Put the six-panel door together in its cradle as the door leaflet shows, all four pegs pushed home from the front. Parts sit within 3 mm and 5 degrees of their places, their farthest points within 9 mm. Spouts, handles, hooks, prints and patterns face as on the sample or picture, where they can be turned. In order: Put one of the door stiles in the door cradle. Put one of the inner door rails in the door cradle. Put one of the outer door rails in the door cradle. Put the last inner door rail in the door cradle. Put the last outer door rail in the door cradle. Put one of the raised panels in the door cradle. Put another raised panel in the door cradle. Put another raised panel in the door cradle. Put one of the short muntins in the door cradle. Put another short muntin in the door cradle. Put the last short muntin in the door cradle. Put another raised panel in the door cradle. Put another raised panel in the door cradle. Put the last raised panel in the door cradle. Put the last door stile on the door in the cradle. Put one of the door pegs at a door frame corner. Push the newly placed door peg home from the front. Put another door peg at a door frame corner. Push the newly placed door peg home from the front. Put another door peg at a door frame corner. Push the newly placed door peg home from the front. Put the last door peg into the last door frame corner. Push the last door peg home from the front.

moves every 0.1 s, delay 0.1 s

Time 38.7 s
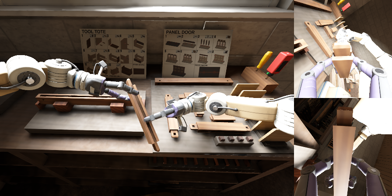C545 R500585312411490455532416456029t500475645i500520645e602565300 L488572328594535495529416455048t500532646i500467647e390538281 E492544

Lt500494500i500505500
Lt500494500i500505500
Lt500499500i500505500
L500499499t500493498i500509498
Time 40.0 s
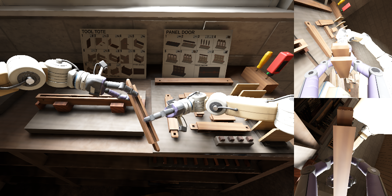C545 R500585312411490455531416456031t500474645i500521646e603565300 L488572328594535495529416455029t500521645i500476646e390538281 E492544

Rt500496500i500504500
Rt500490500i500513500
Rt500489500i500513500
Rt500492500i500509500
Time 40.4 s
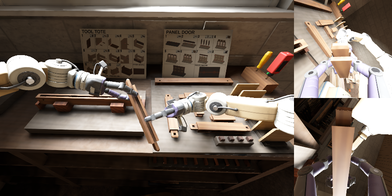C545 R500585312411490455532416455047t500465645i500529646e603565300 L488572328594535495529416455029t500521645i500476646e390538281 E492544

Rt500501501
hold
hold
hold
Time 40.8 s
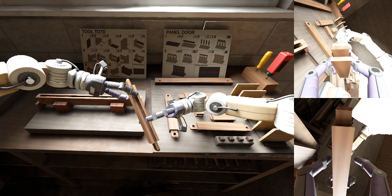C545 R500585312411490455532416455054t500464646i500535646e603565300 L488572328594535495529416454029t500521645i500476646e390538281 E492544

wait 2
R501499499
R505499501
R512500505
R522501511500500499500
R530502516500502496500 L499498499
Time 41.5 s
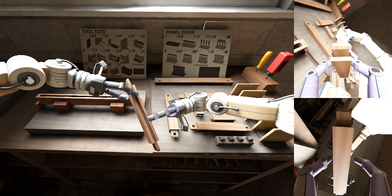C545 R502585313411490455532416455054t500464646i500535646e604564300 L488572328594535495529416454029t500521645i500476646e390538281 E492544

R527503517500507487500 L495496499501498501500
R519503517501513478500 L488492499503496504500
R512502516501515474500 L477486499505492508500
R511502517501516472500e516461496 L466480501507487512500
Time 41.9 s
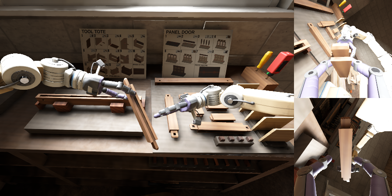C545 R513588321407507465511412453054t500464646i500535646e612556297 L485571328593537499533418454029t500521645i500476646e387536279 E492544

R510502517501516471500 L456476502509484515500
R509502516501516472500 L451474502511482517500
R509503516501516472500 L449472503512481519500
R510503517501516471500 L448471503512480520500
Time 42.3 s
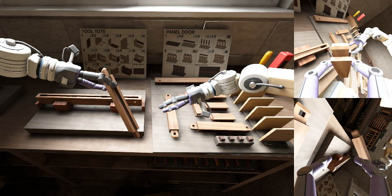C545 R518590329412546488464418455054t500464646i500535646e618540295 L468562330580554526559434454029t500521645i500476646e376523266 E492544

R509503517501516471500 L448472503511480519500
R509504518501516471500 L448472503512480519500
R508504517501515472500 L450474504511481520500
R508504518502516471500e451465519 L450473504511480520500
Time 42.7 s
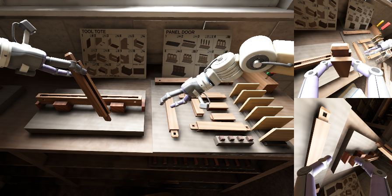C545 R523593338438578507424443468054t500464646i500535646e611528300 L444551333550565557586462467029t500521645i500476646e371512253 E492544

R507505517502516472500 L454475504511481518500
R507505517501516472500 L457477507511483517500
R506508515501514475500 L469485519507487513500
R505511512501512479500 L481492531504491509500e516489518
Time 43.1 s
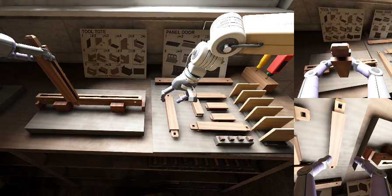C545 R528596347478596519403480489054t500464646i500535646e589515307 L422541336514562577599491489029t500521645i500476646e373504248 E492544

R503514506500507488500 L493500534502495505500
R501513501 L500506529
R500508498 L503510516
L503511505
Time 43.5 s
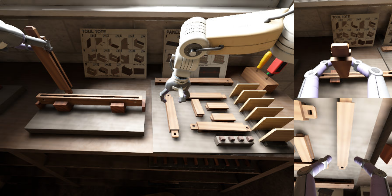C545 R530602350500598521400500500054t500464646i500535646e574516309 L417540350502560580600500497029t500521645i500476646e378502255 E492544

L502506500
hold
R501499499
hold
